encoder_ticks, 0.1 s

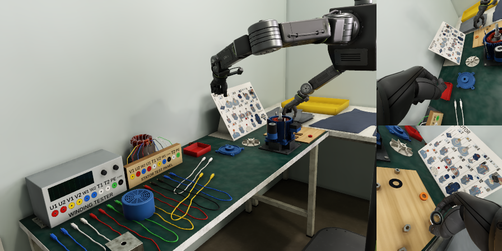R joints 37 52 -74 68 87 -17 -25, 510 -336 66, 1 0 -100, 89 46 0, 28, tips 13 19 104, 20 59 105, 4 59 105, -8 33 51, -17 33 46. L joints 94 74 -111 102 100 -37 -21, 508 321 322, 0 1 -100, -75 66 0, 0, tips 29 -54 86, 18 -35 54, 5 -34 53, -9 -32 50, -18 -31 46. Torso joints 871. Base. Camera -338 1377 627, 68 -67 -29, -72 -69 -8
2464,2641,1206,2819,3042,1854,1759,28,13,19,104,20,59,105,4,59,105,-8,33,51,-17,33,46,3115,2889,786,3205,3187,1624,1809,0,29,-54,86,18,-35,54,5,-34,53,-9,-32,50,-18,-31,46,871,0,0,2048

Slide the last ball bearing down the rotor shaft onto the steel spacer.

2511,2709,1172,3005,2882,1797,1928,13,15,43,96,18,46,102,4,48,101,-8,33,50,-17,33,44,3115,2890,786,3205,3186,1624,1809,0,28,-55,86,18,-35,54,5,-33,54,-9,-32,50,-18,-31,46,871,0,0,2048
